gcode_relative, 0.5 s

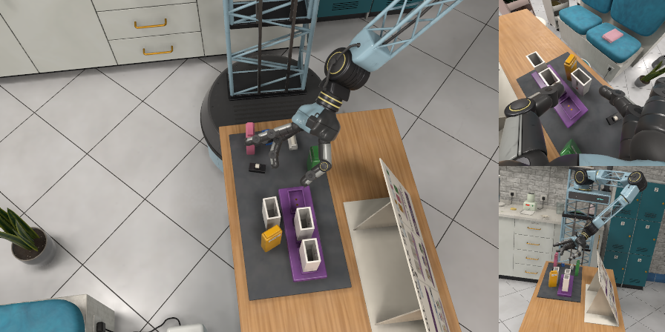R 647 -34 186, 61 -52 -60, -65 -76 0, 64, tips 0 -45 176, 30 124 157, 0 42 178, -30 122 159. Camera 1148 -179 1229, -45 3 -89, 10 100 -1

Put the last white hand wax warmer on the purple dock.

G91 G1 X21.4 Y-24.4 Z-4.4 A1.6 B2.0 C20.0 S64.1
